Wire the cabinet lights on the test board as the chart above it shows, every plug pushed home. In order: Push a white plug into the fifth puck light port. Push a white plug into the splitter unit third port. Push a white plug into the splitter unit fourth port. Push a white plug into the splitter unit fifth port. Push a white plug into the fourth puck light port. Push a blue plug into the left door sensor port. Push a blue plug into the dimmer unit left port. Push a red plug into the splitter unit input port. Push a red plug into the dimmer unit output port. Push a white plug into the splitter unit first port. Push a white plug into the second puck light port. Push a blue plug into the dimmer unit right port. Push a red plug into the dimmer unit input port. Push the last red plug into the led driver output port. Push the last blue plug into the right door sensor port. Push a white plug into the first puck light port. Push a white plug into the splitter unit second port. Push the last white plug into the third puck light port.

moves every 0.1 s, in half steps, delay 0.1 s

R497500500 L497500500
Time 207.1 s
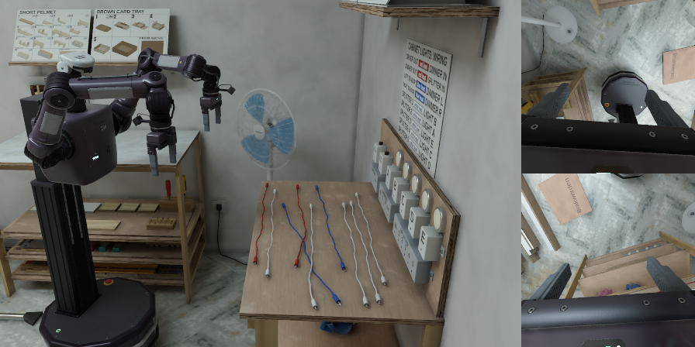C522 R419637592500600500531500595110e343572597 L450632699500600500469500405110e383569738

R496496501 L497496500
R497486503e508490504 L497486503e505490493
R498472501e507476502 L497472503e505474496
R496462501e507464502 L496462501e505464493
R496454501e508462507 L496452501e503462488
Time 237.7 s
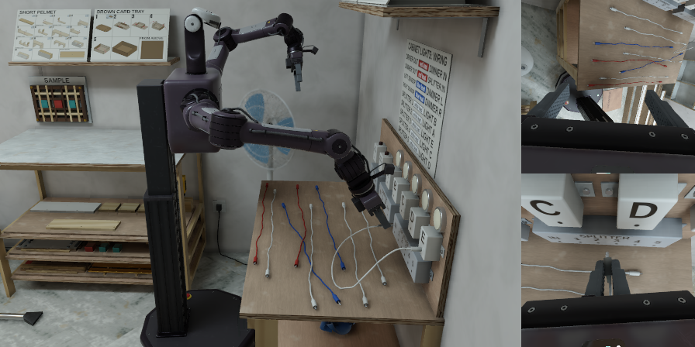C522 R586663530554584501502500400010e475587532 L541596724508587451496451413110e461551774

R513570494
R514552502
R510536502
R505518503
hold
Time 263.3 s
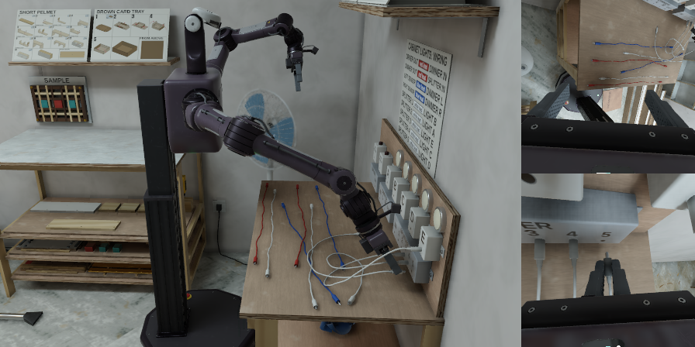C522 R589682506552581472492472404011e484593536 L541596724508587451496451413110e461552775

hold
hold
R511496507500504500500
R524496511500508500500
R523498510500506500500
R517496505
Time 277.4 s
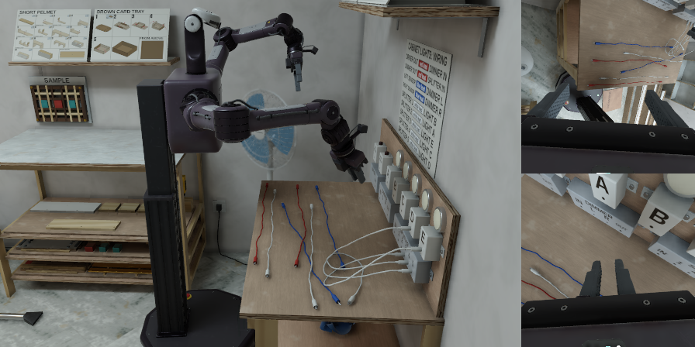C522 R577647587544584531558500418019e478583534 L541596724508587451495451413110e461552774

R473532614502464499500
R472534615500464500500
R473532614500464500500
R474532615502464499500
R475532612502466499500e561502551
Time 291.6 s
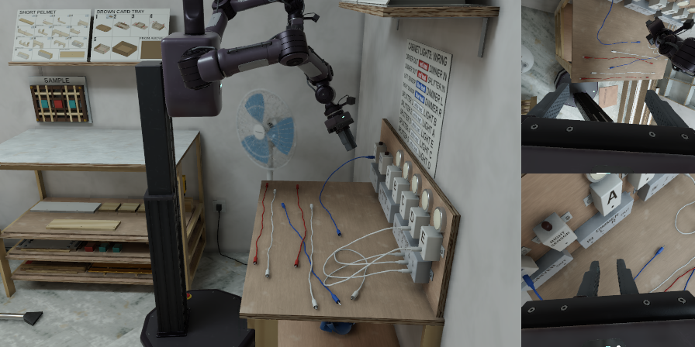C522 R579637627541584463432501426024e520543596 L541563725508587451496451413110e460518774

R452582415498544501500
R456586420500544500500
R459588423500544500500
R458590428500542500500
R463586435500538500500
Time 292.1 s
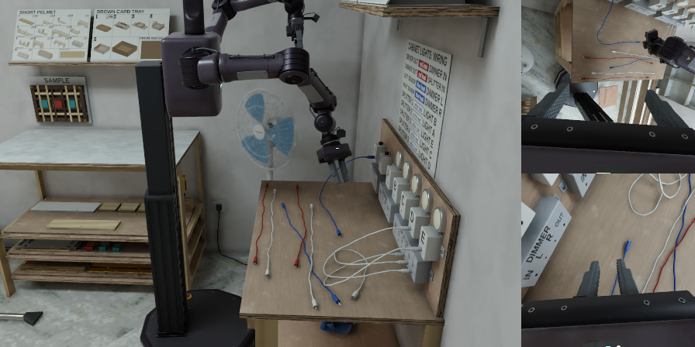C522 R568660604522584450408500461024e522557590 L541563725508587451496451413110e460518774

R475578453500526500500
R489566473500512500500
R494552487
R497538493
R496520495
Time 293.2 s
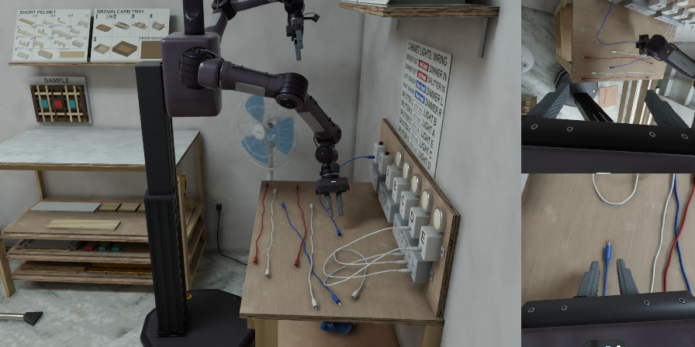C522 R562684593511584446402500481024e520574591 L541563725508587451495451413110e460518774

R503540475500496500500
R503542472e489542496
R504538473e485544491
R501528476e489534496
R500518484e492522499
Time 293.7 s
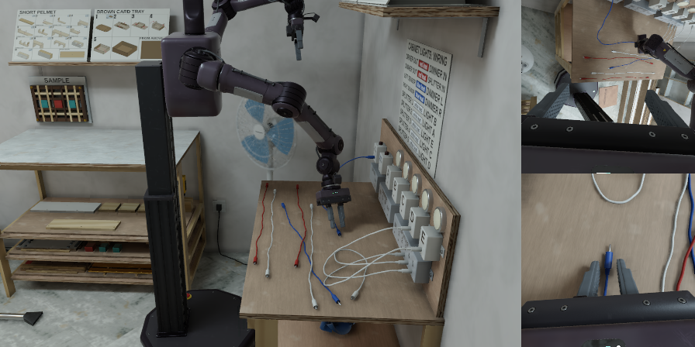C522 R564693587511584446402500479024e518582590 L541563725508587451496451413110e460518774

R498508494
R497502497
hold
R497500497
R497500497502500499476
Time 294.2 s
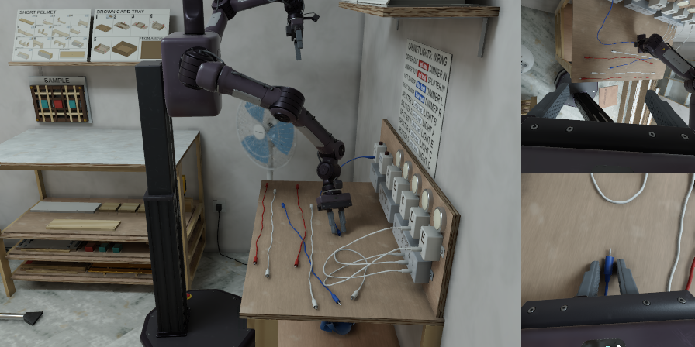C522 R564696586512584446402500479024e517584589 L541563725508587451495451413110e460518774

hold
R497500497500500500500
hold
hold
hold
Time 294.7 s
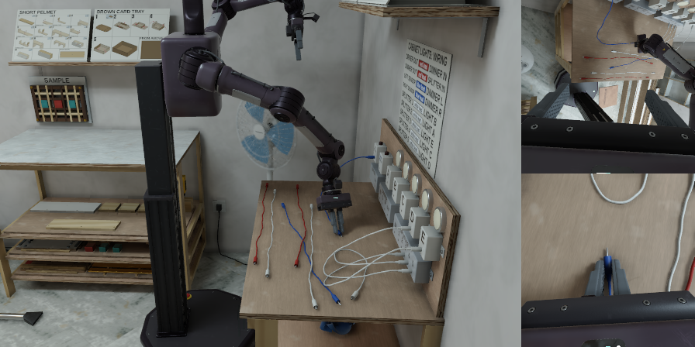C522 R564696585512584446402500479011e517584588 L541563725508587451495451413110e461518774

R497496500
R497476505
R498450510500498500500
R501426514500490500500
R505412519500480500500
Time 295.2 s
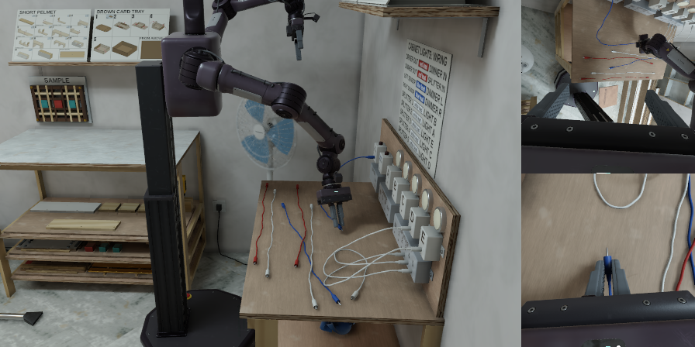C522 R564688587513584447403500477010e518580586 L541563725508587451496451413110e460518774

R515414522500466500500
R526424526500454500500
R536434532500450500500
R546442538498450501500e503452495
R549450542500450500500e500458497
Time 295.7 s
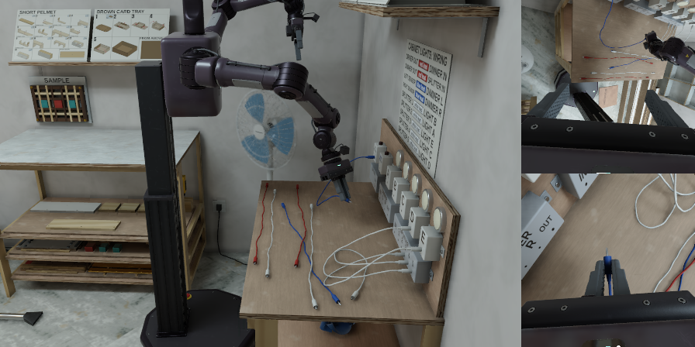C522 R571667596532584456419500442010e518564577 L541563725508587451495451413110e460518774

R550456547500448500500e496480485
R549464545500448500500
R547476542502450499500
R541500539502448499500
R535526531500448500500e496520485
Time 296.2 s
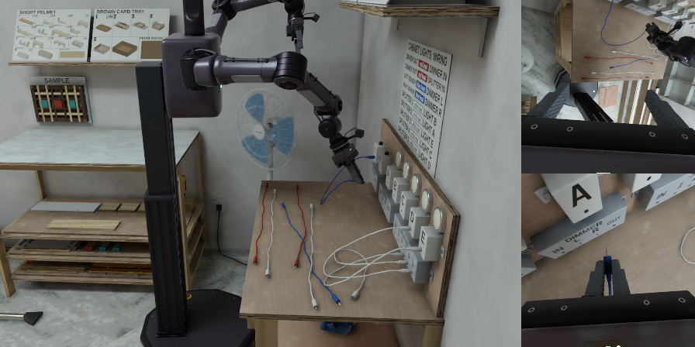C522 R586658608549584476456500410010e517556575 L541563725508587451496451413110e460518774

R530552525500450500500e495544481
R525572518502456499500e494558489
R522574508502474499500e498558504
R518566501502490499500e500560516
R513552497e501550520
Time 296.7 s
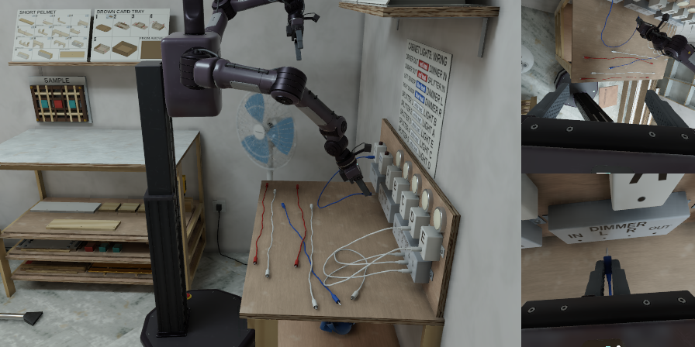C522 R594674614555584494491499400010e516566572 L541563725508587451496451413110e460518774

R507538497
R503520497
hold
hold
hold
R510500500
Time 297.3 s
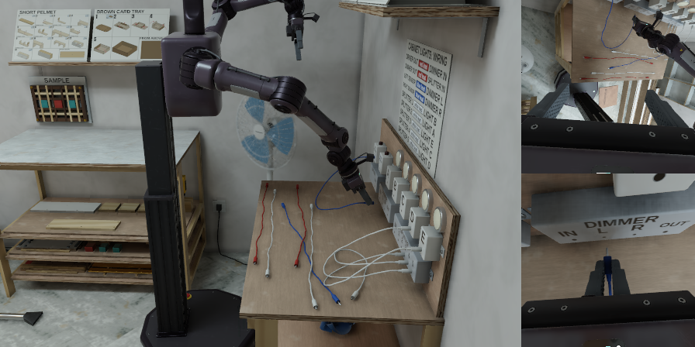C522 R596681614555583495491500400010e516574575 L541563725508587451495451413110e460518774

R522500502
R521500501
R514500499
R516498497
R522494495
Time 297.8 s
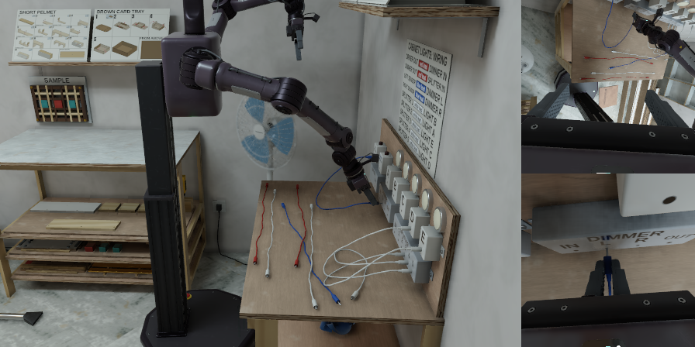C522 R601682614554584495491500400010e517575579 L541563725508587451496451413110e460518774

R525494496
R525494496
R523494497
R519496495
R503496497
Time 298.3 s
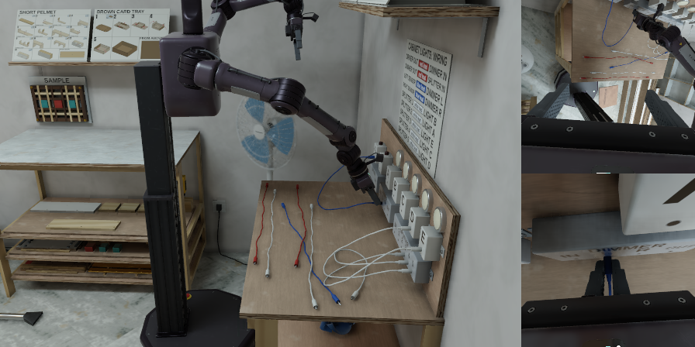C522 R604682614553585495492499400010e518577583 L540563725508587451495451413110e461518774

R496496498
R494496499
hold
hold
hold
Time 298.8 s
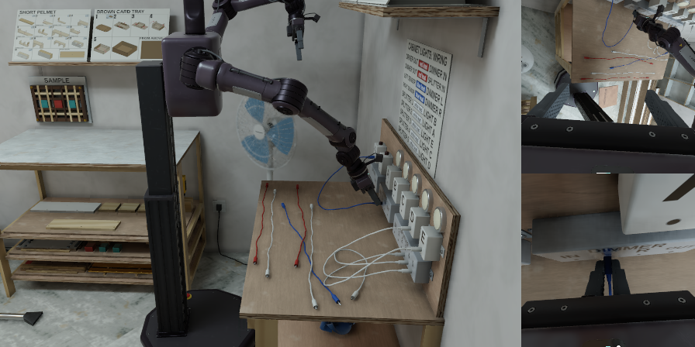C522 R604682614555584495491500400010e518576581 L541563725508587451496451413110e461518774

R496496498500500500514
hold
hold
hold
R493494498
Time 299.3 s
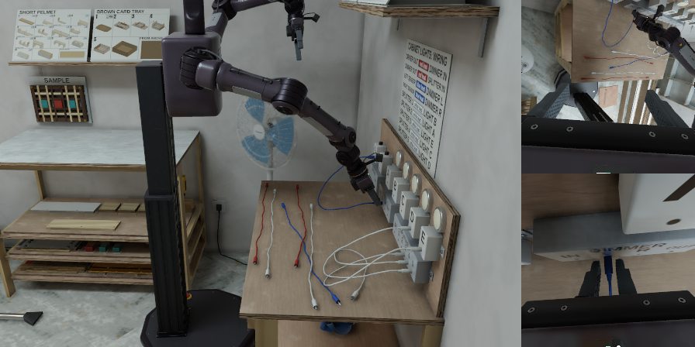C522 R604681614554584495491500400024e518576581 L541563725508587451496451413110e460518774

R484478500
R473456498500502500500
R464430493500510500500
R459412484500520500500
R452404469500534500500e492450465
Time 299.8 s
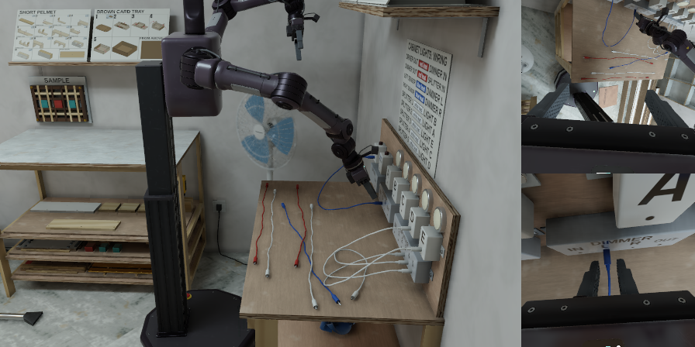C522 R599672614554584493488499401024e516569574 L541563725508587451496451413110e460518774

R443408454500544500500e491456469
R429428437500548500500e484470464
R415450422501550502500
R407468416501548502500
R406476414498546501500e476490463
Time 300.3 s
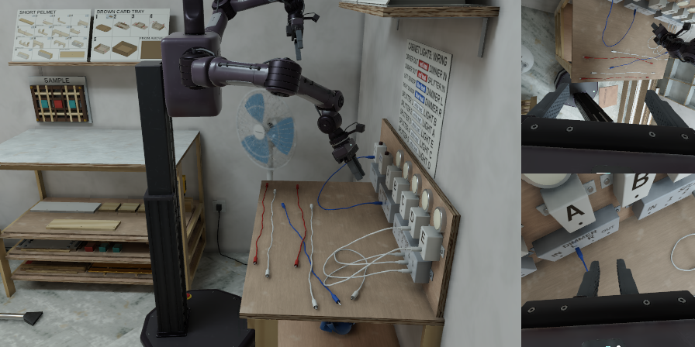C522 R581650600548584474451501413024e511559561 L541563725508587451496451413110e460518774

R403482414498546501500e477470472
R403486414498546501500e479446481
R401498415498548501500e479460481
R403514417498550501500e477480478
R407536419500550503500e483498483
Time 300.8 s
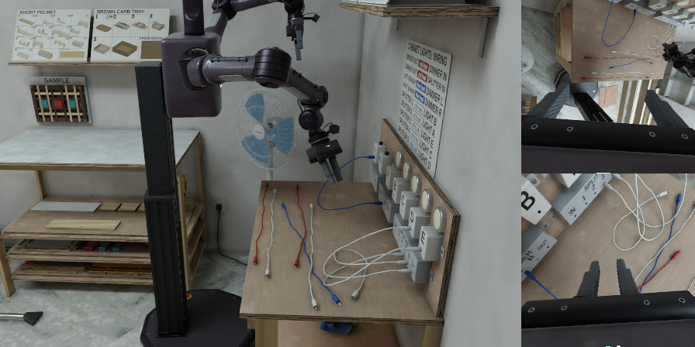C522 R555646577533584456419501442024e503550552 L541563725508587451496451413110e461518774

R412554422500548503500e485518481
R417566428498546501500e485532481
R421572433500544500500
R426576439500544500500
R438578448500540500500
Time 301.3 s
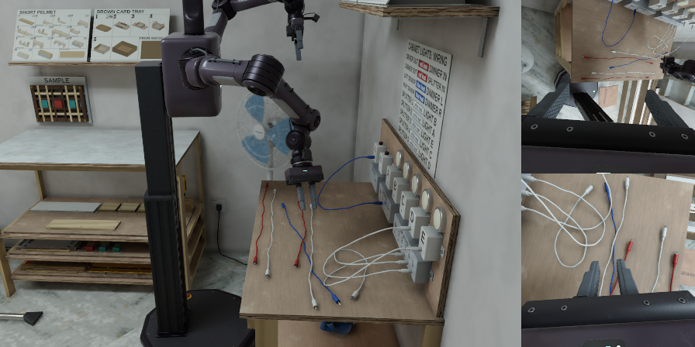C522 R532662556510584446401500483024e497556545 L541563724508587451496451413110e461518774

R460574466500526500500
R482566484500510500500e506542508
R494552492500502500500e503540507
R496538495e502530506
R499520498
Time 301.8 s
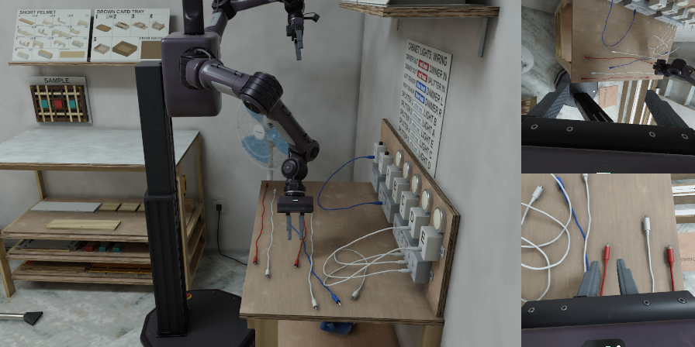C522 R523681548498584445400500504024e497567545 L541563724508587451496451413110e461518774

hold
hold
hold
hold
hold
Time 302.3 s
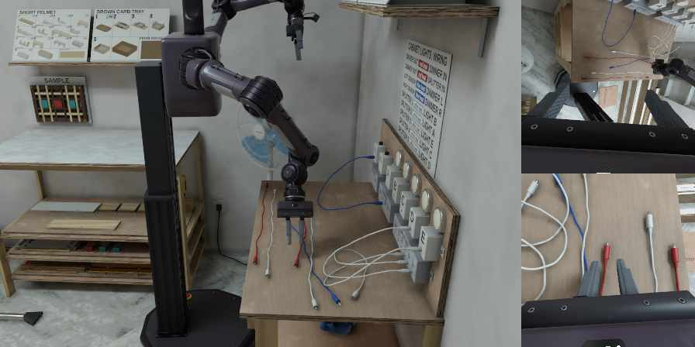C522 R523684547498584445400500504024e497569546 L541563724508587451496451413110e461518774

R498500501
hold
hold
R498498501
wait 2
R500522487e493522498
R502544473e484536493
R497546467e485538497
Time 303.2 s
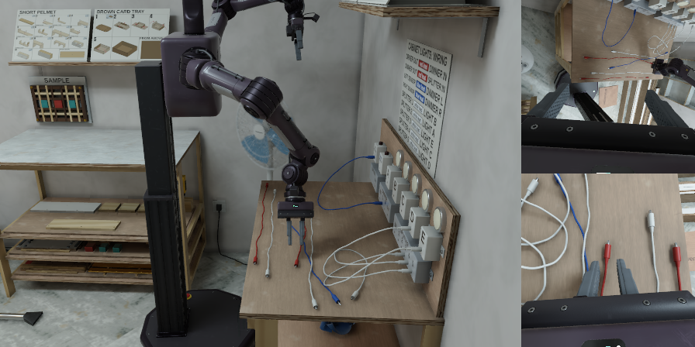C522 R523686547498584445400500504024e496571546 L541563725508587451495451413110e461518774

R497538471
R498528481
R498518488
R498508494
hold
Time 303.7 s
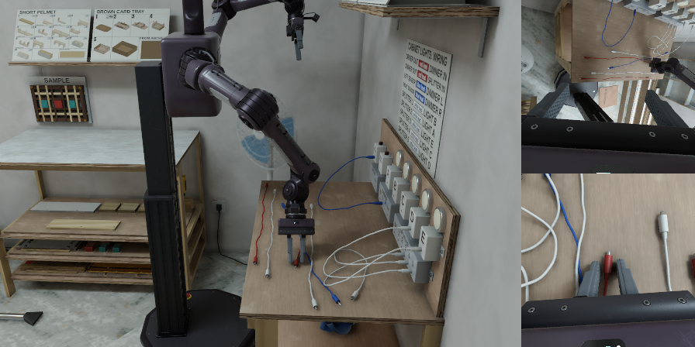C522 R523696540498584445400500504024e494577545 L541563724508587451495451413110e461518774

hold
hold
R497502497500500500476
hold
hold
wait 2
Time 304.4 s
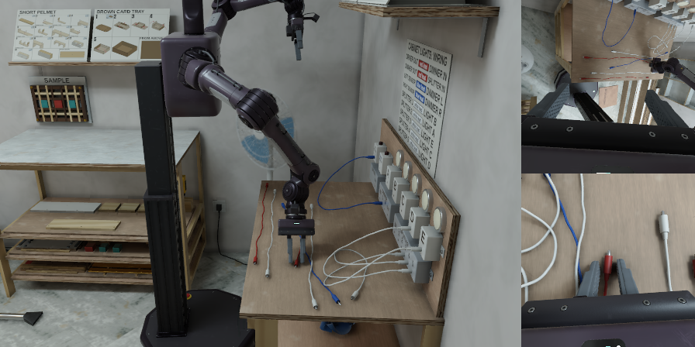C522 R523696540498584445400500504024e494577545 L541563725508587451496451413110e461518774

hold
R499496498
R498474504
R502446512
R508418517500490500500
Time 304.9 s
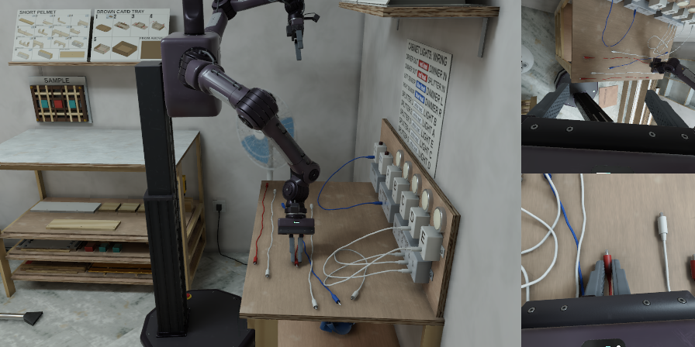C522 R523694540498584445400500504011e493576544 L541563724508587451496451413110e461518774

R517398517500478500500
R528388516500464500500
R542386515498454501500
R561390515498448501500e465458479
R573398518500446500500e471460483
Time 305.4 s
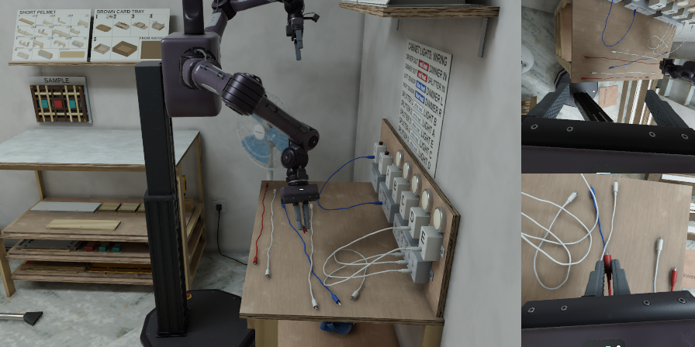C522 R530666545512584447402500478011e483564536 L541563724508587451495451413110e461518774

R587412522499446498500
R597426528499448498500
R607448532500446500500
R613472532500446500500
R613498532499446498500
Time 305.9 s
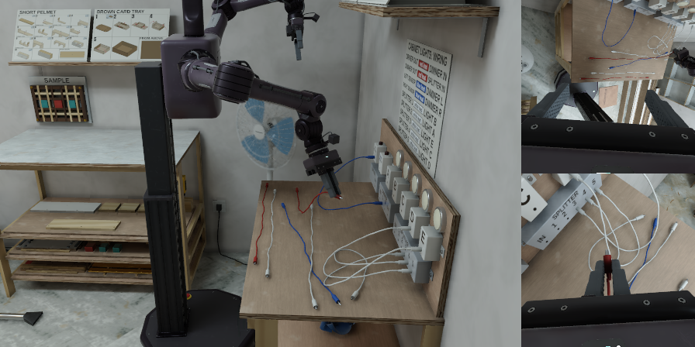C522 R556644552537584460426500433011e479557534 L541563724508587451496451413110e461518774

R605526532502446499500e535498521
R587556525502446499500
R567582520500446497500
R549602517500448497500
R537606511502454499500
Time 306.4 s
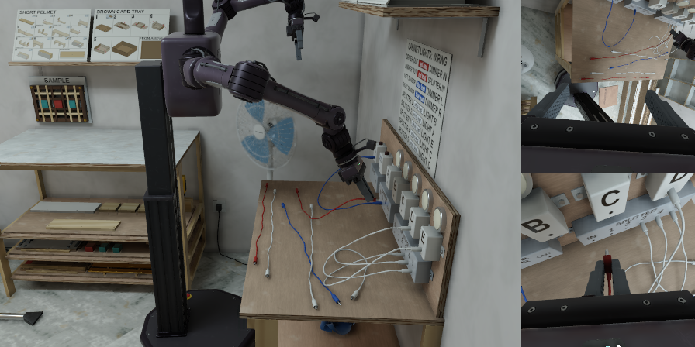C522 R583655559551584483469499405011e489559539 L541563725508587451496451413110e461518774

R528596506502472499500e536556532
R521578501
R514558499500498500500
R510540500
R503522500
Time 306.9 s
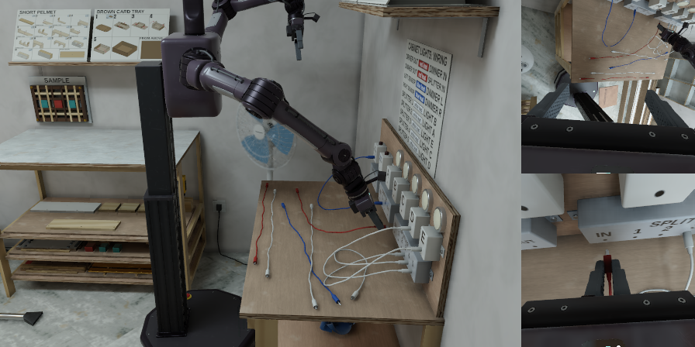C522 R592678561554584495491500400011e498571547 L541563724508587451496451413110e461518774

hold
hold
hold
hold
hold
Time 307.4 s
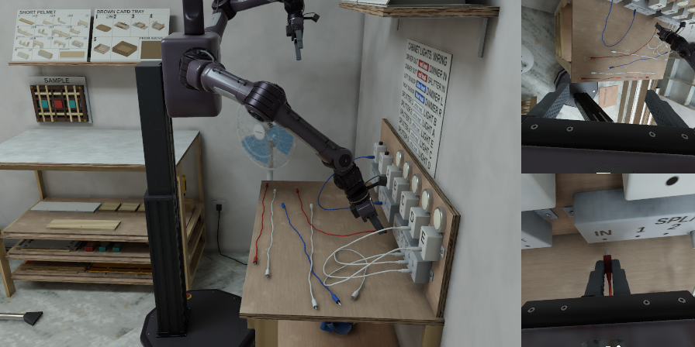C522 R592681561554584495491500400011e499573549 L541563724508587451495451413110e460518774

R510500502
R520502502
R520502502
R514500499
R512496498
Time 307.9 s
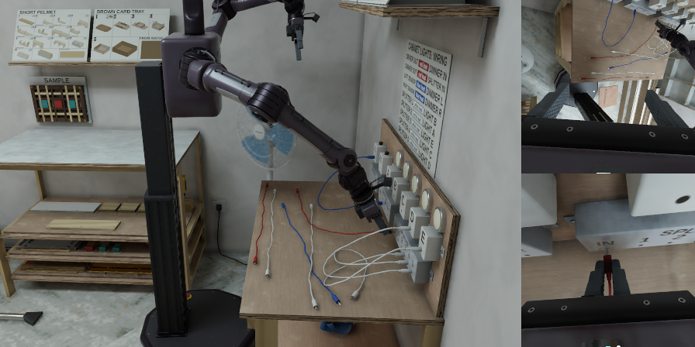C522 R597682561554584495491500400011e501574551 L541563724508587451496451413110e461518774

R514496499
R522494498
R524494498500500497500
R523494497
R519494498
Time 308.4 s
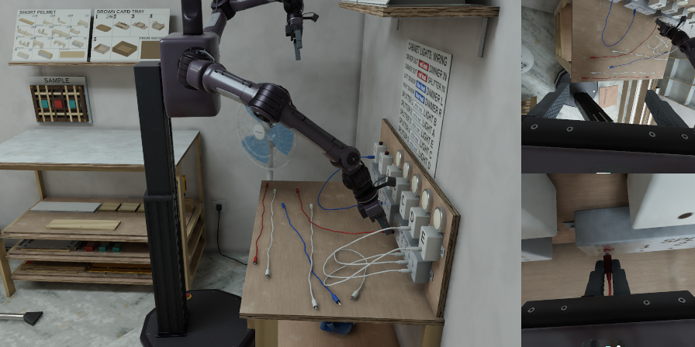C522 R599682561553585495492500400011e504575554 L540563725508587451495451413110e461518774

R504496499
R494496499
hold
R496496501
hold
